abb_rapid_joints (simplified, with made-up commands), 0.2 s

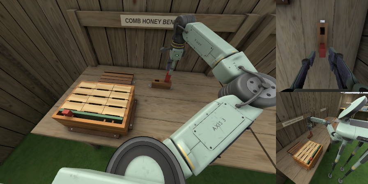R joints 57 106 -78 83 -75 103 -60, 762 -126 163, 0 -1 -100, 100 0 0, 40. Torso joints 612. Base. Head 8 49. Camera 233 11 519, 65 9 -75, 14 -99 0
MoveAbsJ [56.7,106.4,-78.5,83.0,-75.0,103.4,-60.2], v10, fine, tool0;
g_MoveTo 40.2;
Set_torso [611.8];
Set_base [0.0,0.0,0.0];
Set_head [8.1,48.7];

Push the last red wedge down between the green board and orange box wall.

MoveAbsJ [57.0,104.6,-79.6,84.4,-76.2,101.7,-60.2], v150, fine, tool0;
Set_base [-0.2,0.1,0.0];
